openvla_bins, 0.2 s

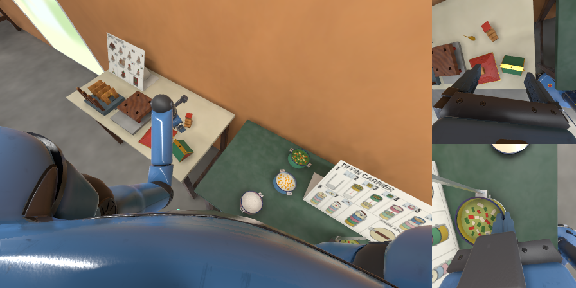R 591 528 745, 33 59 74, -54 76 -37, 5. L -193 -110 830, 0 15 99, 58 81 -12, 94. Base. Camera 965, 0 -49 -87

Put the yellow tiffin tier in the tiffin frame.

128 129 129 127 127 128 70 128 128 128 128 128 128 255 128 128 128
